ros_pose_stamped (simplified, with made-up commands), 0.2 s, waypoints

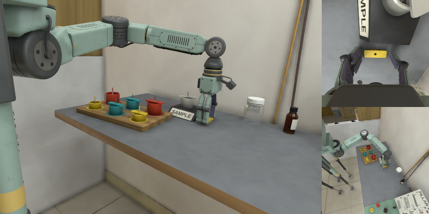R 715 -266 26, 0 0 -100, 100 -5 0, 76. Base. Camera -43 -545 273, 81 52 -27, 55 -83 6
pose: {position: {x: 0.7153, y: -0.2661, z: 0.0258}, orientation: {x: 0.723, y: 0.690, z: 0.000, w: 0.001}}
gripper: {position: 0.0757}
base: {forward: 0.0000, left: 0.0000, turn_left: 0.000}

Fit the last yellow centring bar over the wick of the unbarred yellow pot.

pose: {position: {x: 0.7152, y: -0.2662, z: 0.0202}, orientation: {x: 0.733, y: 0.681, z: 0.000, w: 0.001}}
gripper: {position: 0.0547}
base: {forward: -0.0003, left: 0.0003, turn_left: 0.000}
